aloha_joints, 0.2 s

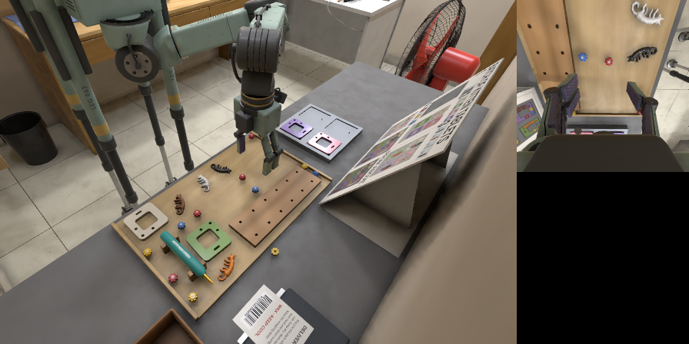R joints -63 103 76 112 -107 -98 33, 659 36 72, 0 0 -100, -100 -8 0, 79. Torso joints 571. Base. Camera 996 -302 520, -48 50 -72, 70 72 3
[-1.099, 1.797, 1.323, 1.960, -1.875, -1.709, 0.582, 0.66, 0.571, 0.000, 0.000, 0.000]

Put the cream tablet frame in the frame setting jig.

[-1.011, 1.821, 1.325, 1.998, -1.906, -1.680, 0.457, 0.66, 0.570, 0.000, 0.000, 0.000]
